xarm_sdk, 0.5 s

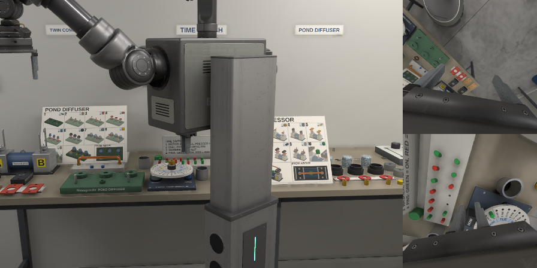R 453 -223 106, 0 0 -100, -100 7 0, 23. L 417 476 481, 0 0 -100, 0 100 0, 110. Base. Camera -899 822 587, 74 -63 -23, -64 -77 0
right.set_servo_cartesian([453.5, -222.6, 106.4, -179.9, 0.0, -93.7])
right.set_gripper_position(176)
left.set_servo_cartesian([416.9, 476.4, 480.8, -180.0, 0.0, -180.0])
left.set_gripper_position(850)
base.move(0.0, 0.0, 0.0)

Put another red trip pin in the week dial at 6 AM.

right.set_servo_cartesian([496.0, -269.9, 47.8, -180.2, 0.0, -83.1])
left.set_servo_cartesian([417.2, 476.9, 480.4, -180.0, 0.0, -180.0])
base.move(-0.1, 0.0, 0.0)
